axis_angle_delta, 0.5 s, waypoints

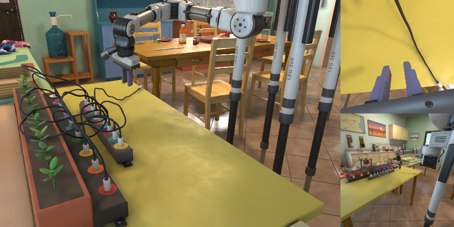R 678 -194 112, -9 -21 -97, 33 -93 17, 23. Base. Camera 1079 862 434, -46 -80 -38, -87 49 1

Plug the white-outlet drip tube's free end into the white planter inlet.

position: -5.9 -9.7 -2.3; rotation: -0.27 0.89 0.38 36.3
